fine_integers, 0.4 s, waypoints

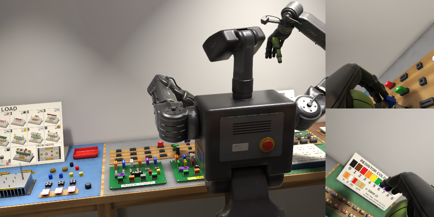R 424 -285 469, 0 0 -100, 100 0 0, 96, tips 15 -12 123, 21 106 124, 4 106 125, -13 107 122, -28 104 102. L 520 79 98, 22 47 -85, -89 -25 -37, 2, tips 14 -40 124, 24 -57 126, 6 -56 125, -10 -43 56, -22 -42 51. Base. Camera -997 371 753, 94 -11 -31, -13 -99 -5
42409,-28526,46883,-22167,-22203,-22,9600,1497,-1203,12307,2110,10564,12424,396,10632,12533,-1254,10667,12163,-2814,10435,10223,52044,7906,9833,-21272,14869,1270,158,1438,-3974,12384,2350,-5696,12577,646,-5566,12512,-996,-4310,5597,-2204,-4221,5075,0,0,0

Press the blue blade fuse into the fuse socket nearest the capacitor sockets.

42423,-28508,46883,-22218,-22217,-1,9600,1492,-1200,12307,2112,10562,12425,393,10631,12533,-1256,10666,12164,-2816,10434,10224,53578,4649,6370,-19447,16105,867,0,1876,-6078,11483,2051,-4159,11949,518,-4491,11927,-1007,-4333,5593,-2170,-4222,5065,12,-8,0
